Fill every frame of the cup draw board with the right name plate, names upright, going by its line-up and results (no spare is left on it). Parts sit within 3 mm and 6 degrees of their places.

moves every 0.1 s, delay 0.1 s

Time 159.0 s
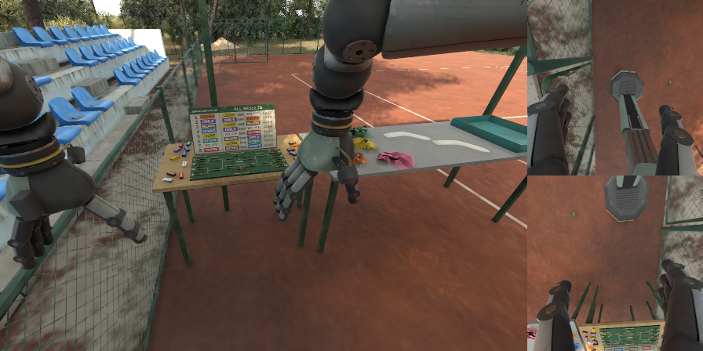C535 R527571332500600500402500482126t500425645i523574647m500574647r477574647e589490287 L430574308500600499598500518126t500576645i523426647m500426647r477426647e391492242 E490534

B506500500
hold
hold
hold
hold
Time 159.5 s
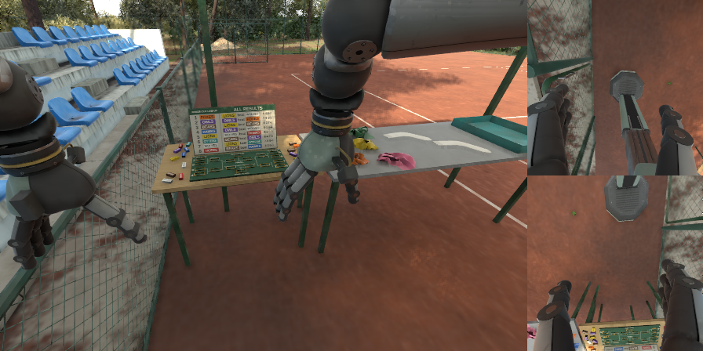C535 R527570332500600500402500482126t500425645i523574647m500574647r477574647e589490287 L430574308500600499598500518126t500576645i523426647m500426647r477426647e391492242 E490534

hold
B502500500
B504501499
B507501498
B509502498
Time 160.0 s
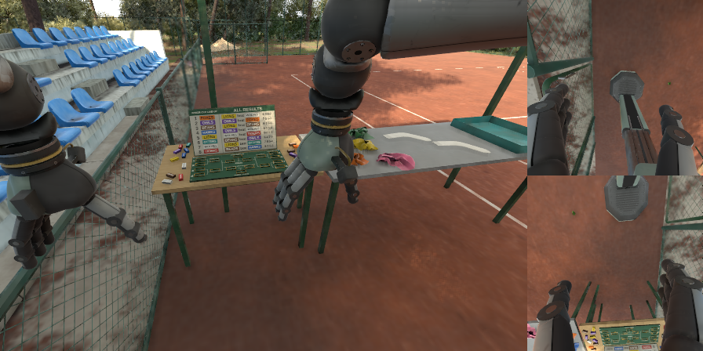C534 R526570332500600501402500482126t500425645i523574647m500574647r477574647e589490288 L430574308500600499598500518126t500576645i523426647m500426647r477426647e391492243 E490534

B512502497
B515503496
B517503496
B519504496
B521504495
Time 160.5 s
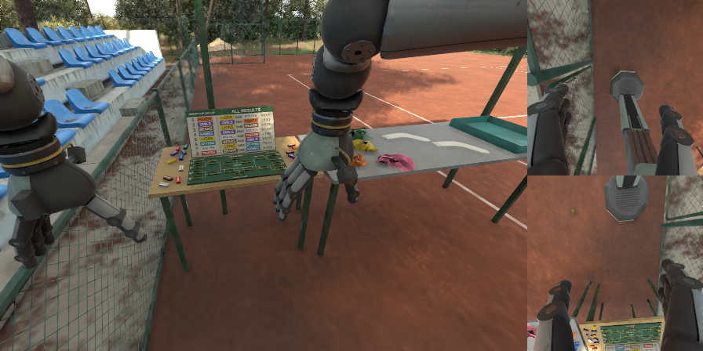C534 R527571332500600501402500482126t500425645i523574647m500574647r477574647e589490288 L430574308500600499598500518126t500576645i523426647m500426647r477426647e391492243 E490534

B524504494
B526505494
B529506493
B531506492
B532506492
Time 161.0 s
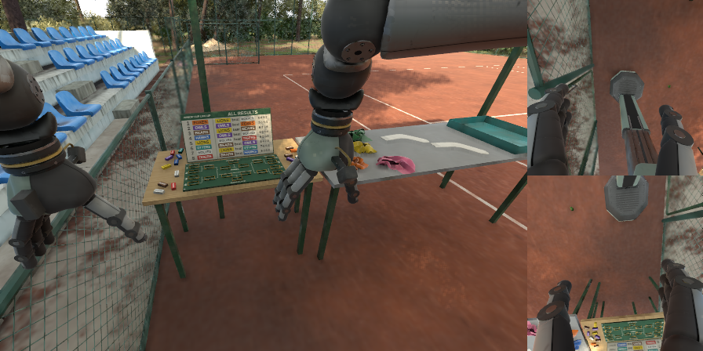C534 R527570332500600501402500482126t500425645i523574647m500574647r477574647e589490288 L430574308500600499598500518126t500576645i523426647m500426647r477426647e391492243 E490534

B535506492
B537506491
B540507490
B540508490
B543508490
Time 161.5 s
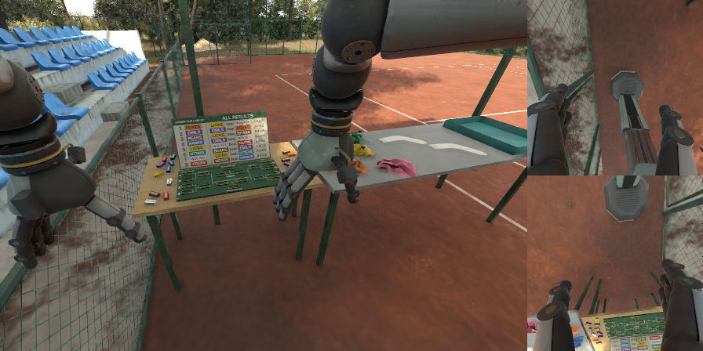C534 R526570332500600501402500482126t500425645i523574647m500574647r477574647e588490288 L430574308500600499598500518126t500576645i523426647m500426647r477426647e391492243 E490534

B544508490
B546508489
B547509488
B549509488
B550509488
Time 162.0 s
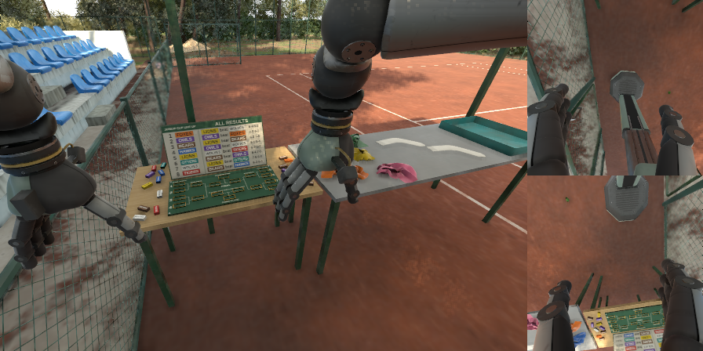C534 R527570332500600501402500482126t500425645i523574647m500574647r477574647e589490286 L430574308500600499598500518126t500576645i523426647m500426647r477426647e392492240 E490534

B553509488
B554510487
B555510487
B557510486
B556510487
